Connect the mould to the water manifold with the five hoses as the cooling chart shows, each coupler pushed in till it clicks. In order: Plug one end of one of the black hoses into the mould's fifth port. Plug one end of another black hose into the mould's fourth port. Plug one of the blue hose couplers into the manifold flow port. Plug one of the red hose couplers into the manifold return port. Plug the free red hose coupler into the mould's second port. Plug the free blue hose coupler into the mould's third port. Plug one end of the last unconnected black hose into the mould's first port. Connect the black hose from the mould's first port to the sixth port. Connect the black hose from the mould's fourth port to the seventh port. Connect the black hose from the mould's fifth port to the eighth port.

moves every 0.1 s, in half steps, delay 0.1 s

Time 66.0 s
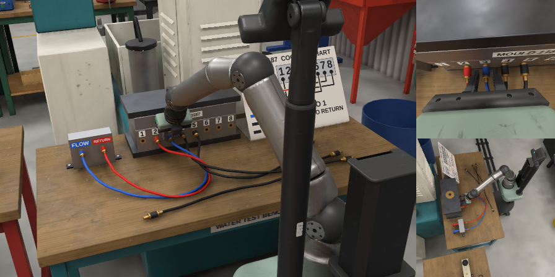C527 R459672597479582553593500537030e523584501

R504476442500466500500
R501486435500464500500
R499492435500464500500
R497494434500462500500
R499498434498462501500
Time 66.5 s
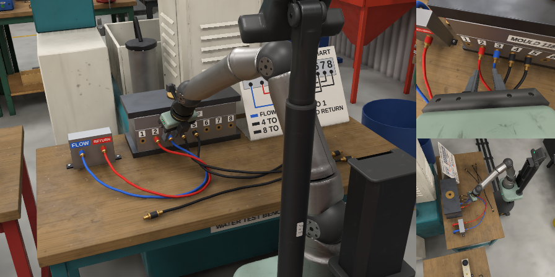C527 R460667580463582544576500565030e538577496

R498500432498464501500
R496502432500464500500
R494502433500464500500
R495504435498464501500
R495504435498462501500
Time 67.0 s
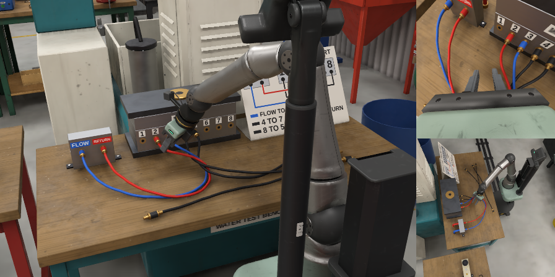C527 R459667562450582528549500587030e547574492

R497504434500462500500
R496506432500464500500
R494508433500464500500
R495508435500462500500
R495510435500462500500
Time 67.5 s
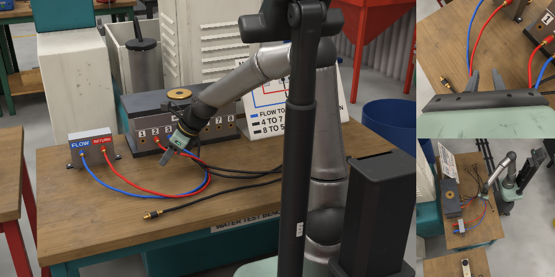C527 R458669543443582510516499599030e552573490

R494512433500464500500
R494514433497464499500
R495514435497462499500
R496518437500462500500
R496522437500464500500
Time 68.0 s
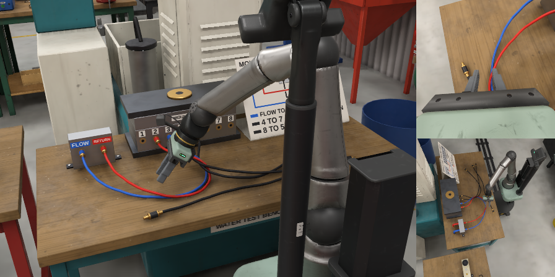C527 R456673523444582487476500597030e552574492

R495524441500466500500
R498526447500466500500
R498522460498474501500
R498514479498488501500
R500506494500496500500
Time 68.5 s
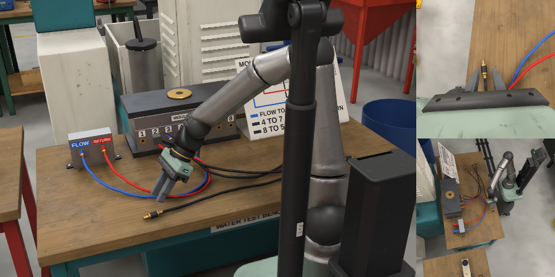C527 R455679511449582473453500588030e551576499

hold
hold
R500500500
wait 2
R489520494500500500497
R481542491500502500500
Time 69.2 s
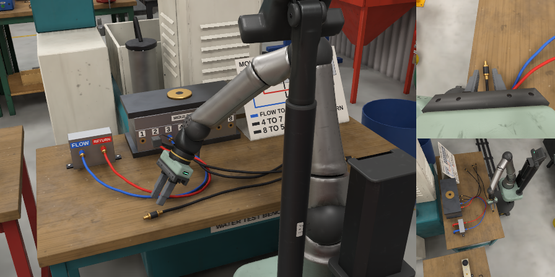C527 R454681510449582473452500588027e550577501

R486552493
R497546497
R500530500
hold
hold
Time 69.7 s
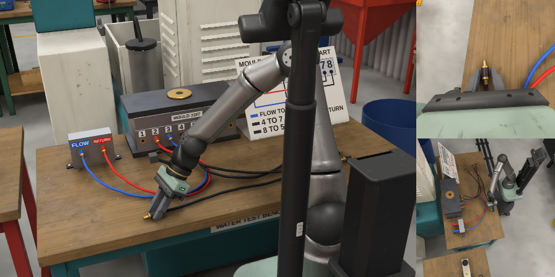C527 R453691509449582473453500588027e547581510

R500500500500500500474
hold
hold
hold
R498494501500502500500
R499470503500510500500
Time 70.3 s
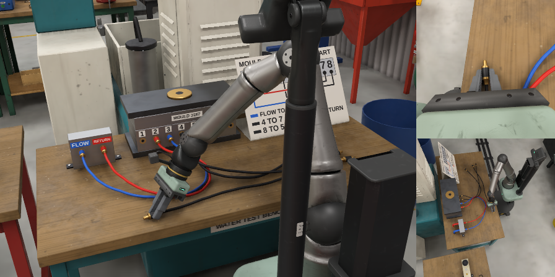C527 R453691509449582473453500588017e547581509

R500446504500518500500
R498434512500526500500
R496434521500532500500
R495438530500536500500
R493446540500536500500
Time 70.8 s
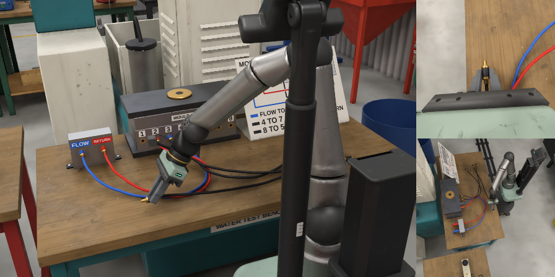C527 R452675513444582485475500597017e551573488

R492454549500536500500
R491460556500536500500
R488468561500536500500
R488476565500536500500
R489482567500536500500
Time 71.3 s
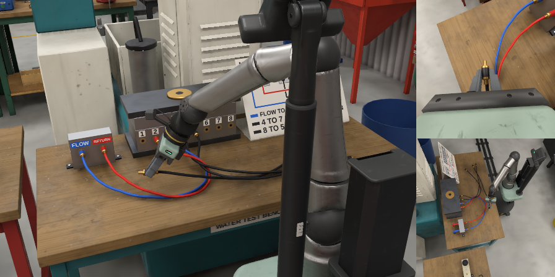C527 R449663529443582507513501599017e550572484

R489484567502536499500
R489490567502538499500
R489494567500538500500
R490498569501536502500
R490500569501536502500
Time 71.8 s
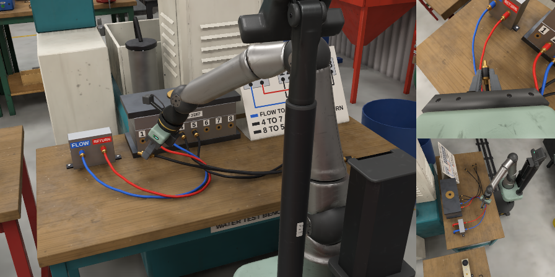C527 R446661547448582525543500590017e544574489

R490504569500538500500
R490508569500538500500
R489510567500536500500
R489514567500536500500
R488520565502538499500
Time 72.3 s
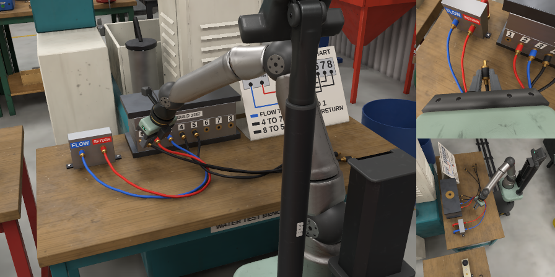C527 R443663568461582542574501567017e533578495

R489526563502538499500
R489532558500536500500
R492540555500536500500
R491544542501532502500
R492544529501526502500
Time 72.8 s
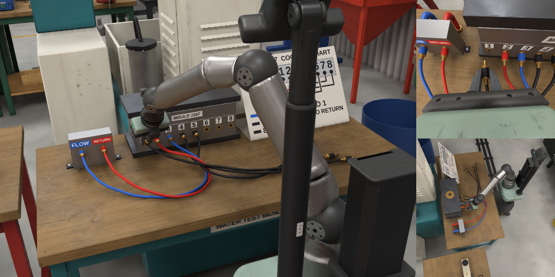C527 R440673583478582553592500538017e516587500

R497530514502516499500
R500514504
hold
R500502500498500501500
hold
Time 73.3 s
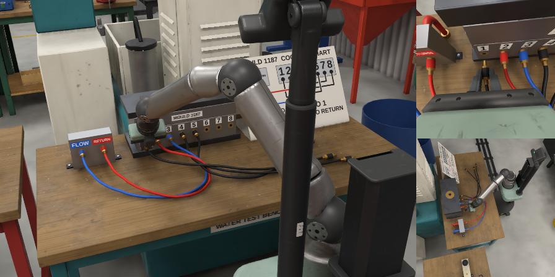C527 R440677586482582555595500532017e512590500

hold
hold
R496500512
R493502525503500501500
R491502525
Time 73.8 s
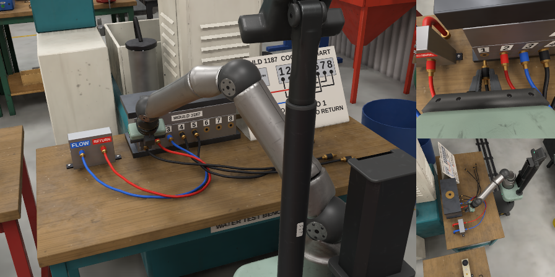C527 R439678588481582555595500532017e511591502

R493500520
R493500520
R491500521
R491500525
R491500525
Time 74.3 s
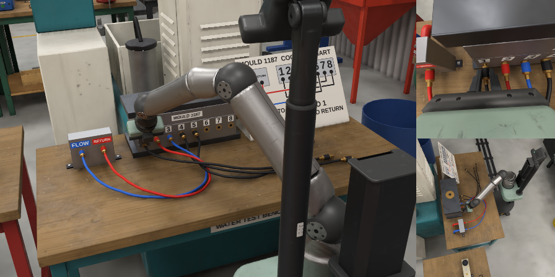C527 R437677593482582554595500531017e510594506

R492502523
R495500515
R498500505
R501500497
R502500495
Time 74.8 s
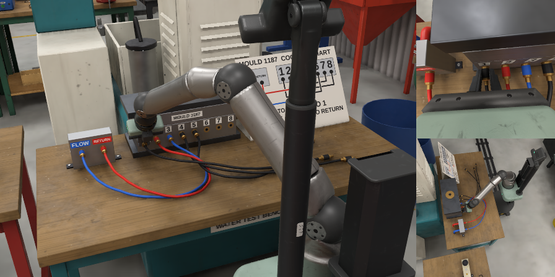C527 R437678593481582555595500532017e510594506

hold
hold
R502500495499500498515
R502500495499500498512
hold
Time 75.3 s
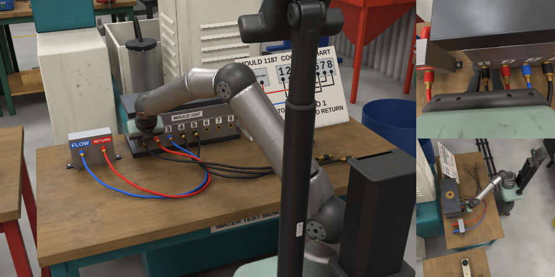C527 R437678593481581555595500532032e510594505

hold
R507486495500502500500
R519458483500506500500
R548448474500516500500
R582462473500526500500
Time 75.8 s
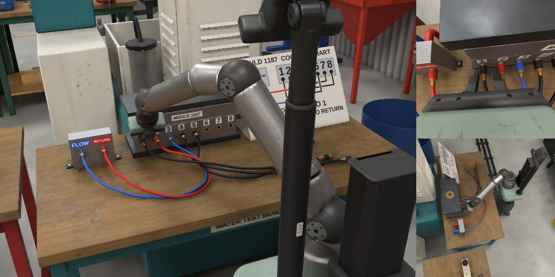C527 R443670590485581556597500526029e514589500

R604480479500530500500
R612490484500532500500
R614494488497534499500
R613498490497534499500
R614500494500534500500
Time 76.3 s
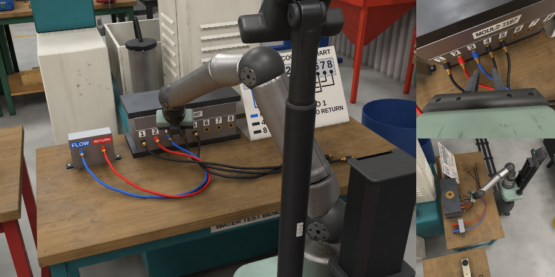C527 R476667585504582558600501493029e526579490

R614502494499534498500
R614502494499534498500
R613504497499534498500
R613504497500534500500
R613506497500534500500
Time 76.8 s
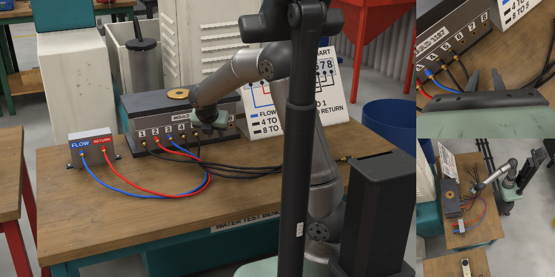C527 R508668584522582553592501461029e535575486

R613506497499532498500
R611506497499532498500
R611508497500534500500
R611508497500534500500
R612510499500532500500
